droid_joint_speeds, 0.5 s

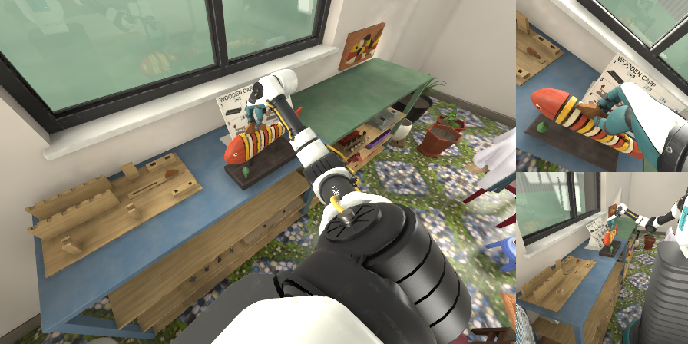R joints 33 43 80 45 -79 -2, 546 -505 251, -1 7 -100, 100 -6 -2, 4, tips 15 36 124, 24 55 125, 6 55 126, -10 40 62, -20 38 56. Torso joints 440. Base. Head -43 49. Camera 51 -59 739, 48 -44 -76, -68 -73 0

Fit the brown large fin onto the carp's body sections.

[-0.03, -0.07, 0.06, -0.18, 0.00, -0.01, 1.00, 0.000, 0.000, 0.000, 0.000, 0.000, 0.000, 0.000, 0.000, 0.000, 0.000, 0.000, 0.000, 0.000, 0.000, 0.000, 0.000, 0.000, 0.000, 0.000, 0.00, 0.00]
